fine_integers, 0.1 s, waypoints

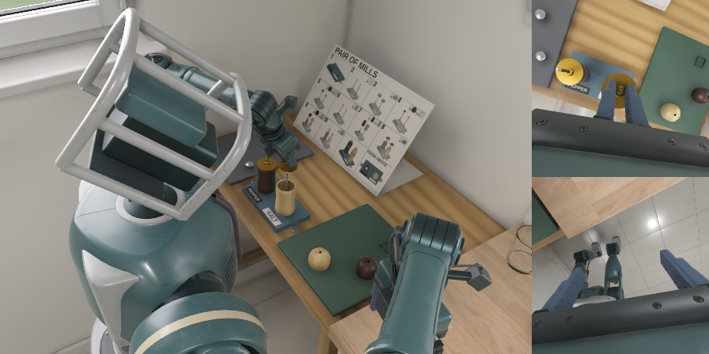R 333 -250 325, 0 0 -100, 0 -100 0, 110. L 383 328 200, 40 15 -90, 34 -94 0, 15. Base. Camera 15 -558 977, 25 71 -66, 95 -32 2
33329,-24987,32460,-31413,8,-10,11000,38312,32816,19966,-29474,-5135,-6637,1458,0,0,0

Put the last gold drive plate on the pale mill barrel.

33324,-24991,32452,-31416,10,-4,11000,38215,32763,17949,-29474,-5139,-6634,16,26,-55,-6
